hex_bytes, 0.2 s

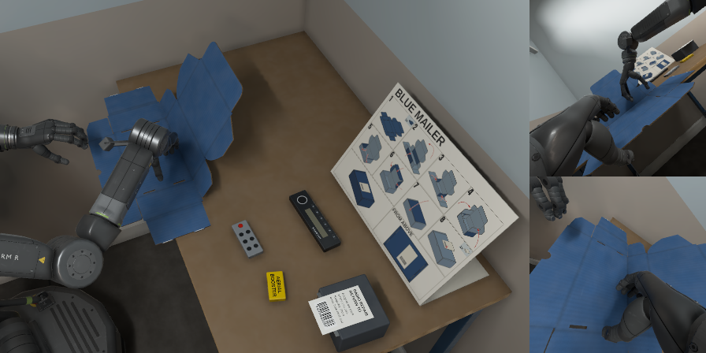R -268 1029 864, 3 100 -4, -9 5 99, 72, tips 15 4 124, 21 91 125, 4 90 125, -12 90 122, -28 92 108. L -501 1026 900, 67 74 9, -73 67 -10, 72, tips 15 -3 125, 21 -89 125, 4 -90 125, -13 -88 121, -28 -90 109. Base. Camera 1941, 0 78 62, 100 0 0

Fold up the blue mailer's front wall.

83D8ED90D7AC7F377E58F8008047FF7FF7F07FF8007E28008008008008008008007E278B87C8A08067F256C8017E07FC7FF84480180082C8008008218007FD823800800800800
